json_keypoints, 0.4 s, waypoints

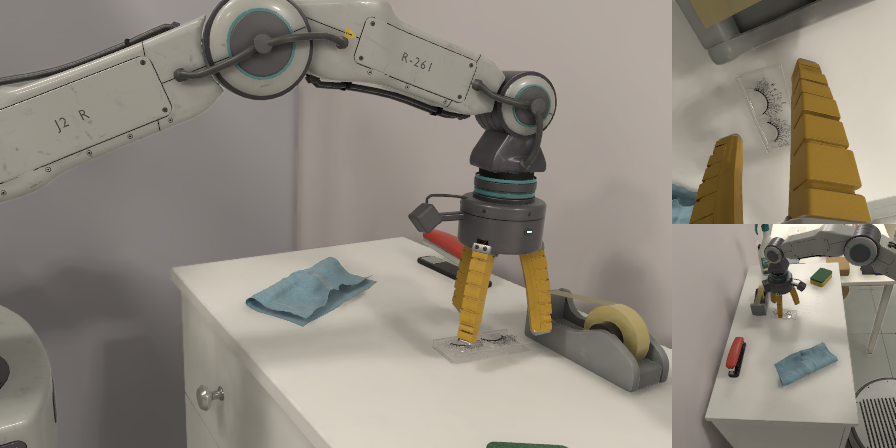R 587 -212 34, 0 0 -100, -24 -97 0, 82. Camera 83 -601 303, 57 78 -25, 81 -59 3
{"arm": {"points": [587.4, -211.7, 154.1, 599.0, -162.2, 34.2, 574.6, -260.9, 34.1]}}

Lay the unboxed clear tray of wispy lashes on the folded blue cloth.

{"arm": {"points": [587.4, -210.8, 127.2, 599.0, -161.5, 7.2, 574.8, -259.7, 7.2]}}
